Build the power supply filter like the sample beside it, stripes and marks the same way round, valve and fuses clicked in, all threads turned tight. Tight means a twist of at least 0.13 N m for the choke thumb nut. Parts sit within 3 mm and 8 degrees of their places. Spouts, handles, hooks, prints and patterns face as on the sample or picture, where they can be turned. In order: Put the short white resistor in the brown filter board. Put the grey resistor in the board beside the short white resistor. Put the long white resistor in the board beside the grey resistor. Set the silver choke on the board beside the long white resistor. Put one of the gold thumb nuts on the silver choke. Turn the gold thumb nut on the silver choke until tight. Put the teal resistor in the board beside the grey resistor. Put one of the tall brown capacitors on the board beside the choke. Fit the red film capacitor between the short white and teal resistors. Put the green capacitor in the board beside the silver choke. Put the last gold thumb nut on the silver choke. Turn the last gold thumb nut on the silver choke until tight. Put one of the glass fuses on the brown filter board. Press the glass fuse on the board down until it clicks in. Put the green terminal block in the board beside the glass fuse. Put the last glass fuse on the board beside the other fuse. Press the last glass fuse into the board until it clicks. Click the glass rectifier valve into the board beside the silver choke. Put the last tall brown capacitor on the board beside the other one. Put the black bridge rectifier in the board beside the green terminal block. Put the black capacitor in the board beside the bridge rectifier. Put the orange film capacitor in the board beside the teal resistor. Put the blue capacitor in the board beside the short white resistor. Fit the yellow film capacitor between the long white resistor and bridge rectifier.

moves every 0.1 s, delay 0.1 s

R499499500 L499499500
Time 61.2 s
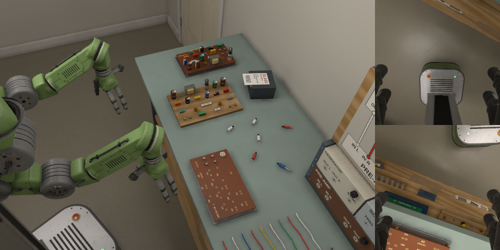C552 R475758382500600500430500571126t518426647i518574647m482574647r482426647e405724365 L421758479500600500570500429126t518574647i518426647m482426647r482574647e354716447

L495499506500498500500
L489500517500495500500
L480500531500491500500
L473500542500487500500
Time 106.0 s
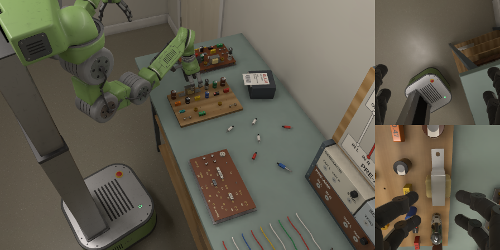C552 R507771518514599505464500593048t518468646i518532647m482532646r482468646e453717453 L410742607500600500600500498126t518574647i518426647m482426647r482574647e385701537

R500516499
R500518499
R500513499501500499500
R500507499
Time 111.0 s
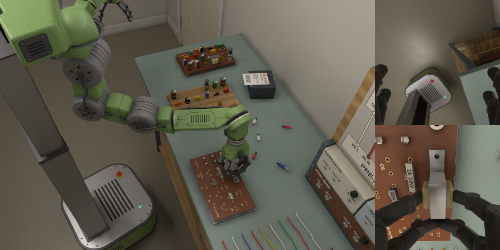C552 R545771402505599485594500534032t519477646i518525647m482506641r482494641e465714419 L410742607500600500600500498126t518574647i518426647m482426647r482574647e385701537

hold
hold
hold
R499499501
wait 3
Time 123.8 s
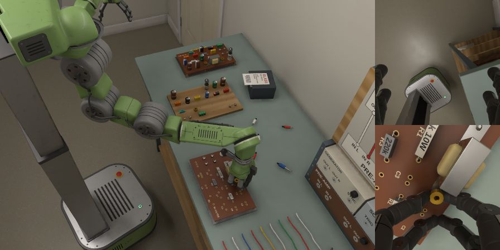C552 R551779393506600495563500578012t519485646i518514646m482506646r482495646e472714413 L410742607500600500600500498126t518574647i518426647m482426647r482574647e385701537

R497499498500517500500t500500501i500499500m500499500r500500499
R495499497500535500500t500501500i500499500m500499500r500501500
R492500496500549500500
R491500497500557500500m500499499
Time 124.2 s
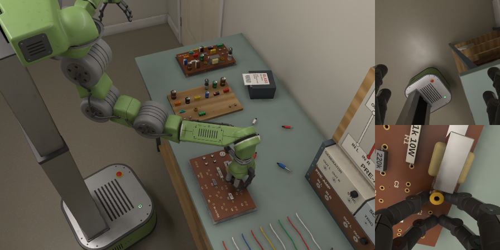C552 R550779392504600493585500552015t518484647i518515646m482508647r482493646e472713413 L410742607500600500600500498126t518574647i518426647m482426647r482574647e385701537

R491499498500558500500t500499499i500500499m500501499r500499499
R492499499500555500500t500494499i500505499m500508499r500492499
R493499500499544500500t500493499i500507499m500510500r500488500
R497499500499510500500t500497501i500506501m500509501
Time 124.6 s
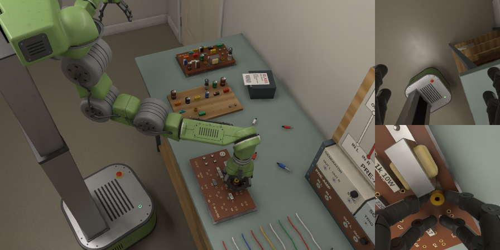C552 R546779392498600493597500477021t518481646i518518646m482511646r482490646e472710413 L410742607500600500600500498126t518574647i518426647m482426647r482574647e385701537

R502499499500475500500t500501501i500501501
R506499499501452500500i500498501
R508499500500445499500
R507499502500442499500t500501500m500501500
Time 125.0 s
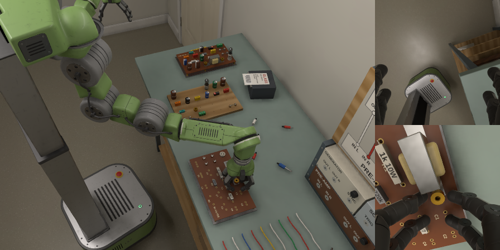C552 R548779391501600492599500513024t518480647i518520647m482518647r482482646e472710413 L410742607500600500600500498126t518574647i518426647m482426647r482574647e385701537

R506499503500443500500t500503500i500497500m500497500r500502500
R505499504500446500500t500505500i500495500m500495500r500504500e501510500 Le500499501
R504500504500456500500t500505500i500495500m500495500r500504500
R500500501500489500500t500501500i500499500m500499500r500501500
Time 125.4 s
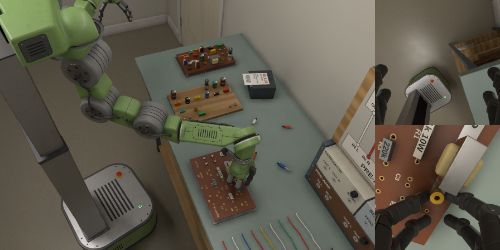C552 R551779393506600495562500579016t518484647i518517647m482515647r482484646e472714413 L410742607500600500600500498126t518574647i518426647m482426647r482574647e385700537

R497499497500525500500t500507497i500491496m500491496r500509497
R494499496500548500500t500514494i500480491m500481491r500519492
R492499496500555500500t500520490i500472485m500474486r500526486
R491499497500558500500i500473486m500481489r500519489
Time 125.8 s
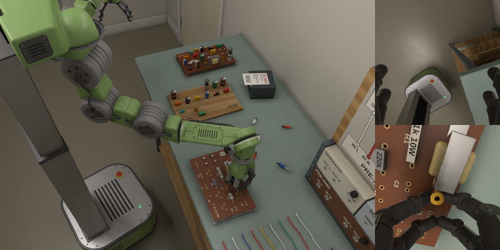C552 R550779392504600493585500552011t518486646i518514646m482505643r482494643e472713413 L410742607500600500600500498126t518574647i518426647m482426647r482574647e385700537

R491498498500558500500t500515493i500480491m500486493r500514493
R491498500500555500500t500505498i500493497m500496498r500505498
R493498501500544500500t500499500i500501500m500501500r500499500
R497498500500511500500t500498500i500501500m500502500r500498500
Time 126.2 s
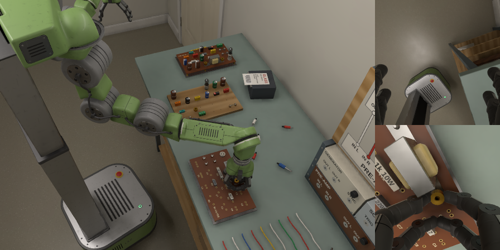C552 R546779391498600492597500477012t518486646i518515646m482505643r482493643e472710413 L410742607500600500600500498126t518574647i518426647m482426647r482574647e385700537

R503499499500475500500t500498500i500501500m500502500r500498500
R506500500500452500500t500498500i500502500m500502500r500498500
R507499501500444499500t500497500m500502500r500498500
R506499502500442500500t500498500m500502500r500498500
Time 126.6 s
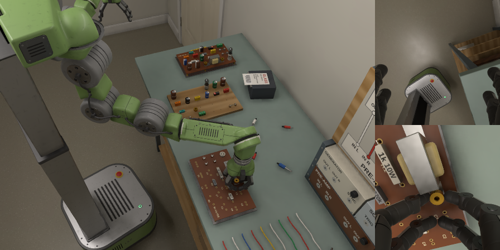C552 R548779392501600492599500513018t518483646i518517646m482508643r482491643e472710413 L410742607500600500600500498126t518574647i518426647m482426647r482574647e385700537

R506499503500443500500t500503500i500498500m500505503r500496503
R505500504500446500500i500496500m500504503r500497503
R504500504500456500500t500504500m500503503
R500499501500489500500t500503499i500496499m500498500r500503499
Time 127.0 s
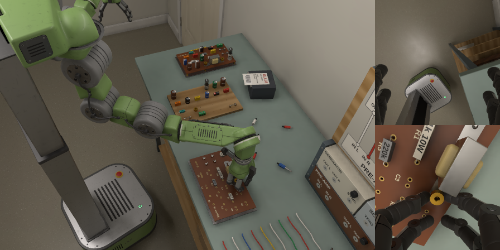C552 R551779393506600495562500579016t518484646i518516646m482512645r482487646e472713413 L410742607500600500600500498126t518574647i518426647m482426647r482574647e385700537

R497499497500525500500t500510495i500485493m500487494r500514493
R494499495500548500500t500518492i500475488m500477488r500523488
R492499495500555499500t500519491i500473486m500478488r500521488
R491499497500557499500t500519491r500519490
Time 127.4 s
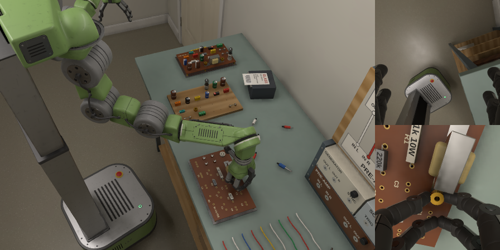C552 R550779392504600493585500553011t518486646i518513645m482506643r482495642e472712413 L410742607500600500600500498126t518574647i518426647m482426647r482574647e385700537

R491498498500558500500t500514494i500480491m500485493r500514493
R491498500500555500500t500505498i500493497m500495498r500505498
R493499501500544500500t500499500i500501500m500501500r500499500
R497499500500511500500t500498500i500501500m500501500r500499500
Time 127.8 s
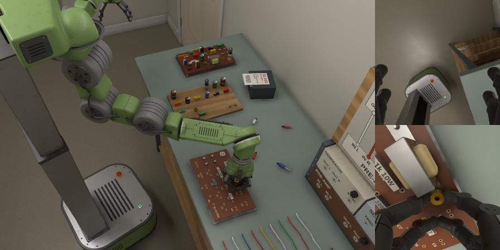C552 R546779391498600492597500478013t518486646i518514646m482506643r482494643e472709413 L410742607500600500600500498126t518574647i518426647m482426647r482574647e385700537

R502499499500476500500t500498500i500501500m500502500r500499500
R506499499500452500500t500498500i500502500m500502500r500498500
R507499500500444500500
R507499502500442500500
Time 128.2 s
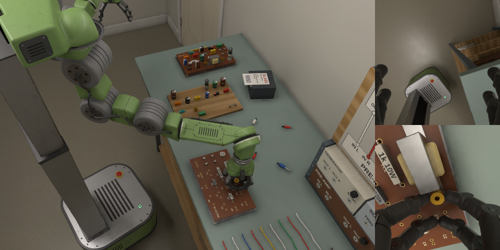C552 R548779391501600492599500513018t518483646i518517646m482509644r482492643e472709413 L410742607500600500600500498126t518574647i518426647m482426647r482574647e385700537

R506500504500443500500t501502501i500499501m500504503r500496504
R505499505500446500500t501504501i500497501
R503499504500455500500i500496500
R500499500500489500500t500502499i500497499m500499500r500502499
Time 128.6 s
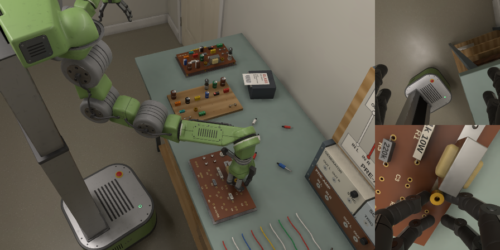C552 R551779393506600495562500579016t519484647i518516647m482512646r482488647e472712414 L410742607500600500600500498126t518574647i518426647m482426647r482574647e385700537

R497500497500525500500t500507496i500490495m500490496r500510495
R495499496500548500500t500511495i500484493m500484493r500516493
R493499495500556499500t500512495i500483493m500485493r500514494
R492498496500558499500t500515493i500479490m500484491r500515492
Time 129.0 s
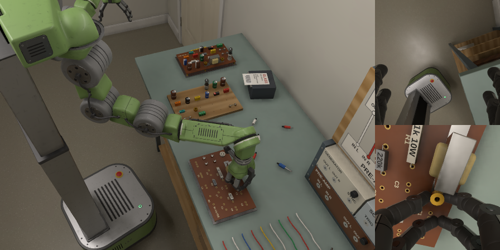C552 R550779392504600493585500553013t519486646i518514646m482506644r482495644e472712414 L410742607500600500600500498126t518574647i518426647m482426647r482574647e385700537

R491498498500558500500t500512495i500484493m500488494r500512494
R491499500500554500500t500504498i500495498m500496498r500504498
R493499500500544500500t500499500i500501500m500501500r500499500
R497499500500511500500t500498500i500501500m500502500r500498500
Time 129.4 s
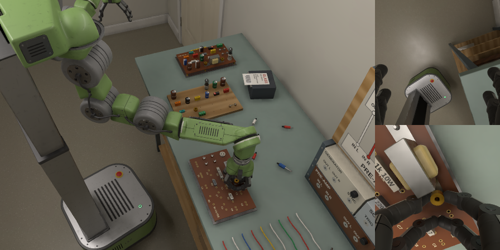C552 R546779392498600492597500478013t519485646i518515646m482507644r482494644e472708413 L410742607500600500600500498126t518574647i518426647m482426647r482574647e385700537

R502499499500476500500t500498500i500502500m500502500r500498500
R505499499500453500500t500498500i500502500m500502500r500498500
R507499500501444500500t500498500i500502500m500502500r500497500
R507499502501442500500m500507501r500493501
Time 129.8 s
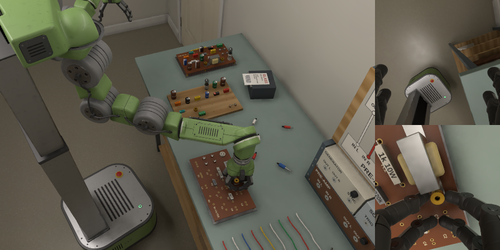C552 R548779391501600492599500513019t519482646i518517646m482509644r482492644e472709413 L410742607500600500600500498126t518574647i518426647m482426647r482574647e385700537

R507500503500442500500t500502501i500498501m500503503r500496503
R505500504500446500500t500504500i500496500
R503499505500456499500t500505500i500496500
R500499501500489499500t500503499i500496499m500497499r500503499
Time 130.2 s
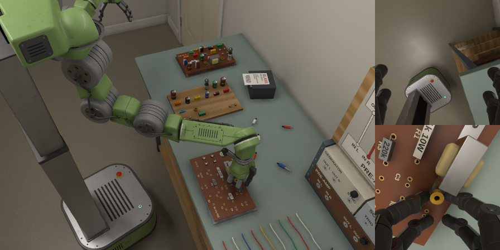C552 R551779393506600495562500579015t519484647i518516646m482513647r482487647e472712413 L410742607500600500600500498126t518574647i518426647m482426647r482574647e385700537

R497499497500524500500t500510496i500486495m500486494r500514494
R494499495500548500500t500517492i500477489m500477488r500522489
R492499496500556500500i500477489r500519490
R491499497500558500500t500515494i500479490m500485493r500515493
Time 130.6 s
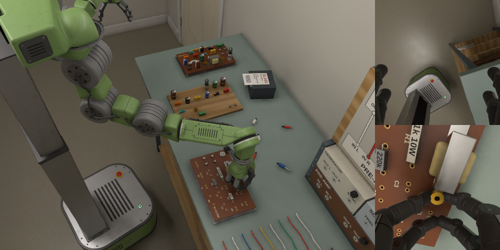C552 R550779392504600493585500553011t519487646i518514646m482505644r482494644e472711413 L410742607500600500600500498126t518574647i518426647m482426647r482574647e385700537

R491499498500558500500t500511496i500484494m500490495r500510495
R491498500500554500500t500504499i500494499m500496499r500504499
R493498501500543500500t500499500i500501500m500501500r500499500
R498499500500506500500r500499500
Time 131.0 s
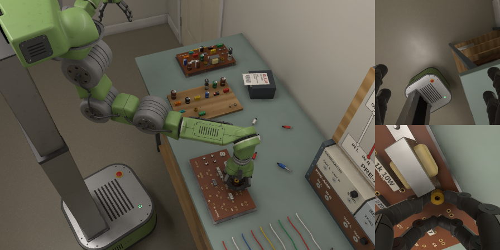C552 R546779391498600492597500478013t519486647i518515647m482506644r482494644e472707413 L410742607500600500600500498126t518574647i518426647m482426647r482574647e385700537

R504499499500466500500t500498499i500501499m500501499r500498499
R507500500500443500500t500498499i500502499m500502499r500498499
R508500501500438500500t500497500i500503500m500503500r500497500
R507500503500438500500t500497500i500502500
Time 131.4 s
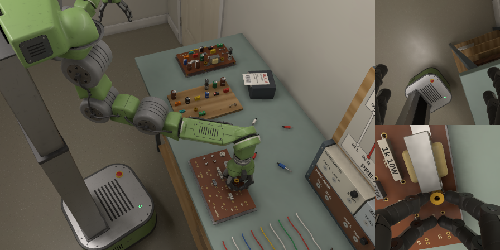C552 R548779392502600492597500523018t519483646i518517646m482508644r482491643e472708413 L410742607500600500600500498126t518574647i518426647m482426647r482574647e385700537

R506499504500443500500t500499500m500507501r500494501
R503499503500462500500m500507502r500493502
Rm500507502r500493502
Rt500500501
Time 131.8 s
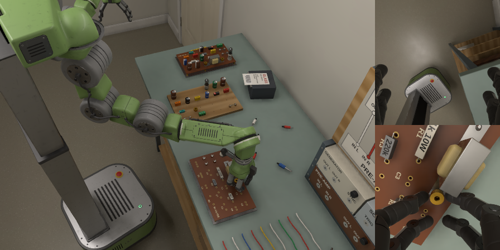C552 R551779393506600495563500578021t519482646i518518646m482515645r482485645e472711413 L410742607500600500600500498126t518574647i518426647m482426647r482574647e385700537

Rm500503501r500497501
Rt500501501i500498501m500499501r500501501
R499499500500499500500t500505500i500496501m500496501r500503501
R499499499t500506499i500495500r500504500
R499499498500506499500t500503499i500496499m500497499r500503499
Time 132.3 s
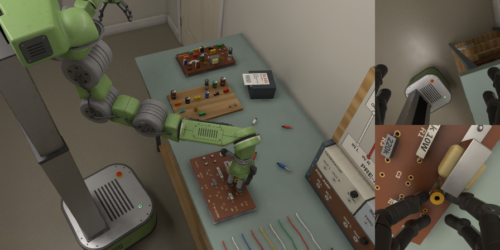C552 R551779393506600495562500578018t519483647i518517647m482517647r482483647e472711413 L410742607500600500600500498126t518574647i518426647m482426647r482574647e385700537

R497499497500518499500t500509496i500486494m500487494r500513495
R495499497500535500500t500516493i500476489m500478489r500522490
R493499496500549500500t500519490i500472485m500476487r500524487
R492499497500556500500t500518491m500483491r500517490
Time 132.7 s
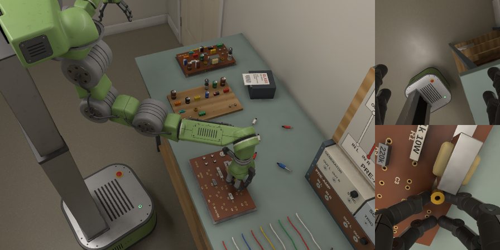C552 R550779392505600494580500561012t519486646i518514646m482506643r482494643e472710413 L410742607500600500600500498126t518574647i518426647m482426647r482574647e385700537

R491499498500558500500t500514494i500479491m500487494r500513494
R491498500500555500500t500505498i500493497m500496498r500504498
R493498501500545500500t500499500i500501500m500501500r500499500e502499500 Le500499501
R498499500500511500500t500498500i500501500m500501500r500499500
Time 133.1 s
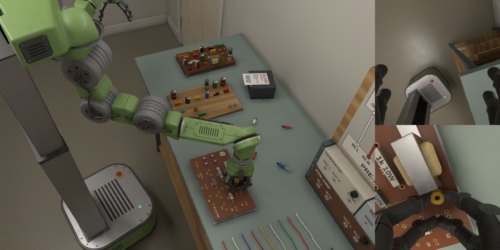C552 R547779391499600492599500487012t518486646i518514646m482505643r482494643e473707413 L410742607500600500600500498126t518574647i518426647m482426647r482574647e385700537

R502499499500475500500t500498500i500502500m500502500r500498500
R505499499500452500500t500498500i500502500m500502500r500498500
R507500500500444500500t500498500i500503500m500503500r500498500
R507500502501442500500t500499500m500502500r500498500
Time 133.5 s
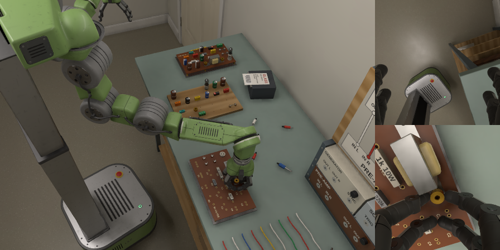C552 R547779391500600492600500504018t518483646i518517647m482508643r482491643e472709413 L410742607500600500600500498126t518574647i518426647m482426647r482574647e385700536

R506500503500442500500t500502500i500497500m500504503r500496503
R505499504500446500500t500504500i500495500r500497503
R503499505500456500500t500504500
R500499501500489500500t500503499i500495498m500497499r500503499
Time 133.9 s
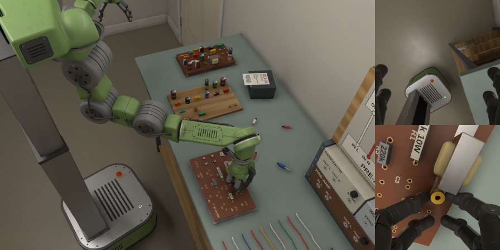C552 R551779393506600495567500574016t518484646i518517647m482512645r482487646e472712413 L410742607500600500600500498126t518574647i518426647m482426647r482574647e385700536

R497499497500525500500t500510496i500484493m500486494r500514494
R494499495500548500500t500517492i500475487m500477488r500523488
R492499495500555499500t500518491i500473486m500479488r500521488
R491499497500558499500t500519491i500473487m500481490r500520490e501494500
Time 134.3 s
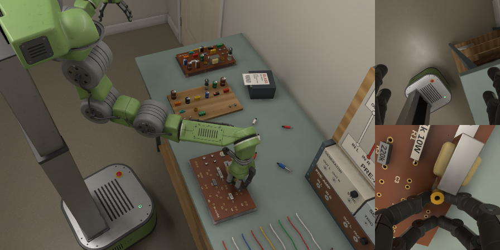C552 R550779392505600494579500561012t518486646i518514646m482505643r482494643e472711413 L410742607500600500600500498126t518574647i518426647m482426647r482574647e385700536

R491498498500558500500t500514494i500480491m500486493r500514493e503494500
R491498500500555500500t500504498i500493497m500495498r500505498
R493499501500544500500t500499500i500501500m500501500r500499500
R498499500500511500500t500499500i500501500m500501500r500499500
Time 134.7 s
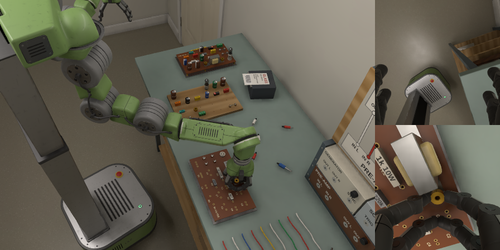C552 R547779391499600492599500486012t518486646i518514646m482505643r482494643e472709413 L410742607500600500600500498126t518574647i518426647m482426647r482574647e385700536

R503499499500475500500t500498500i500501500m500502500r500498500
R506499499500452500500t500498500i500502500m500502500r500498500
R507499500500444500500t500498500
R507499502500442500500t500499500
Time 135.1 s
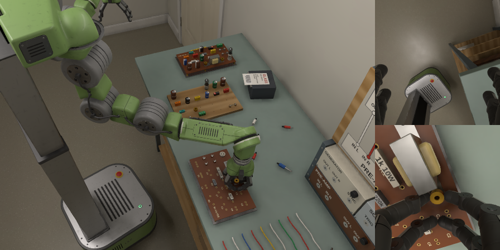C552 R547779391500600492600500504017t518484646i518516646m482508643r482492644e472709413 L410742607500600500600500498126t518574647i518426647m482426647r482574647e385700536

R506500503500443500500t500502500i500498500m500504503r500496503
R505499504500446500500t500504500i500496500
R503499504500455500500
R500499501500488500500t500501499i500497499m500498499r500503499
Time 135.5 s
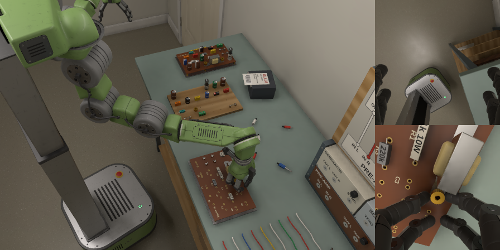C552 R551779392506600494567500574016t518485646i518516646m482511646r482488646e472712413 L410742607500600500600500498126t518574647i518426647m482426647r482574647e385700536

R496500497500525500500t500508496i500486494m500487494r500514494
R494499496500548500500t500515493i500476488m500477488r500523488
R492499496500556500500t500518492i500473486m500477487r500523487
R491499497500558499500r500521488
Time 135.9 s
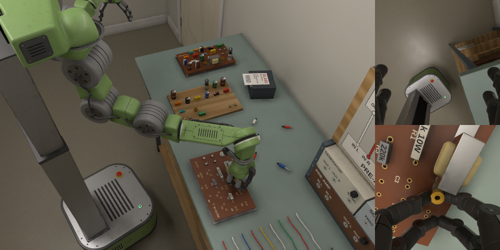C552 R550779392505600493579500562012t518486645i518514645m482506643r482495644e472712413 L410742607500600500600500498126t518574647i518426647m482426647r482574647e385700536

R490498498500557499500t500514494i500480491m500484492r500516492
R491498500500554500500t500504499i500493498m500495498r500506498
R493499501500544500500t500499500i500501500m500501500r500499500
R498499500500511500500t500498500m500501500r500499500e502501500 Le500499501
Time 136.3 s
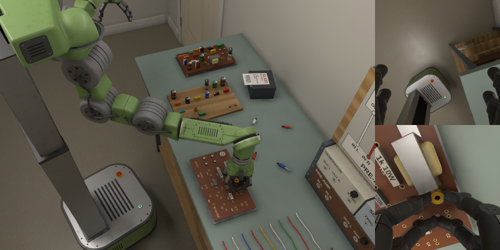C552 R547779391499600492599500487012t518487645i518514646m482506643r482494644e472708413 L410742607500600500600500498126t518574647i518426647m482426647r482574647e385700536

R502499499501476500500t500498499i500501499m500501499r500498499
R506499499501453500500t500498500i500502500m500502500r500498500
R507499500500444500500t500498500i500502500m500502500
R507500502500441500500r500499500
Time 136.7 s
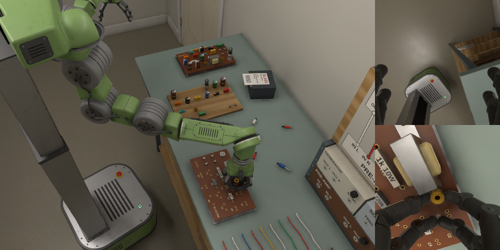C552 R547779391500600492600500503017t518483645i518517646m482508643r482492644e472709413 L410742607500600500600500498126t518574647i518426647m482426647r482574647e385700536

R506499504500442500500t501500501i500499501m500504503r500496503
R505499505500446499500t501503501i500497501
R503499504500456499500i500496501r500497502
R500500500500489500500t500502500i500499500
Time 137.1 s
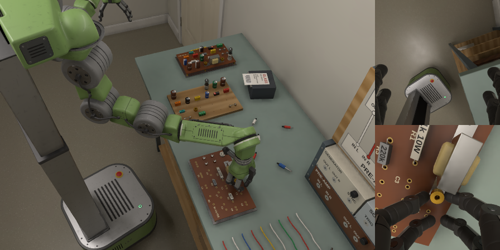C552 R551779393506600495567500575018t519483646i518517647m482512646r482488646e472713413 L410742607500600500600500498126t518574647i518426647m482426647r482574647e385700536

R497499497500525500500t500506497i500489495m500490496r500511495
R494499495500548500500t500513494i500478490m500480491r500521490
R492499495500556500500t500517492i500474487m500477488r500524487
R491499496500558500500
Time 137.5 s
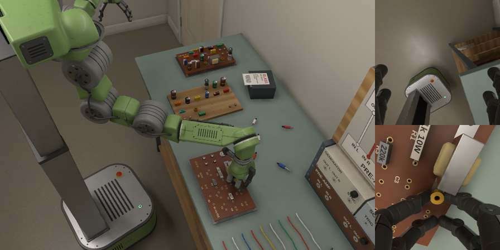C552 R550779392505600494579500562012t519486646i518514646m482506644r482495644e472712413 L410742607500600500600500498126t518574647i518426647m482426647r482574647e385700536

R491499498500558500500t500513494i500480491m500485492r500515492
R491499500500555500500t500504499i500493498m500495498r500505498
R492498501500544500500t500499500i500501500m500501500r500499500
R497499500500510500500t500499500i500501500m500501500r500498500
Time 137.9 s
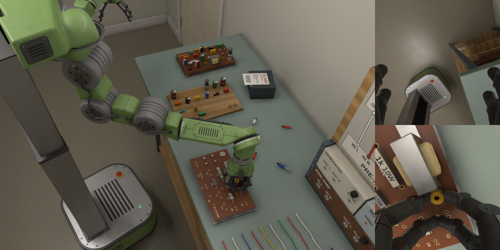C552 R547779391499600492599500486012t519486646i518514646m482506644r482495644e472708413 L410742607500600500600500498126t518574647i518426647m482426647r482574647e385700536

R503499499500475500500t500498500i500502500m500502500r500498500
R506500499500452500500t500498500i500502500m500502500r500498500
R507499500500445500500t500497500m500502500r500498500
R506500502500442500500
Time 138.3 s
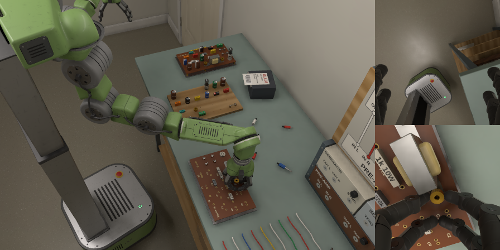C552 R548779391500600492600500504018t519483646i518517647m482509644r482492644e472709413 L410742607500600500600500498126t518574647i518426647m482426647r482574647e385700536

R506499504500442500500t500502500i500497500m500504502r500496502
R505500505500446500500t500504501i500495500m500503502r500496503
R504499504500456500500r500497502
R500499500500489500500t500499500i500498499r500499500
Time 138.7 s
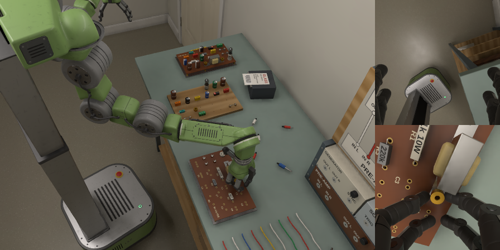C552 R551779393506600495567500574016t519484646i518516647m482512646r482489646e472712413 L410742607500600500600500498126t518574647i518426647m482426647r482574647e385700536

R496499497500524500500t500507497i500488495m500489496r500511496
R493499495500548500500t500514493i500479489m500480490r500520490
R492499495500556500500t500518491i500473486m500476487r500524487
R491499496500558500500t500516492i500474487m500482490r500518490
